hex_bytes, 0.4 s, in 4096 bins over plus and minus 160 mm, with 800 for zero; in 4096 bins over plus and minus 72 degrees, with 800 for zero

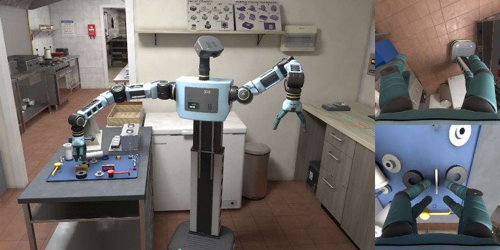R -598 724 1605, 0 100 0, 9 0 -100, 22, tips 19 -19 131, 19 19 131, -19 19 131, -19 -19 131. L 478 452 1360, 0 100 0, -96 0 27, 112, tips 19 66 131, 19 -66 131, -19 -66 131, -19 66 131. Base. Camera 820, 0 31 95, 100 -1 0

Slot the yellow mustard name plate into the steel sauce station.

7FB7BFA04800800800CC0800800800800800800800800800800800800800800800800800800000800800800800800800800800800800800800800800800
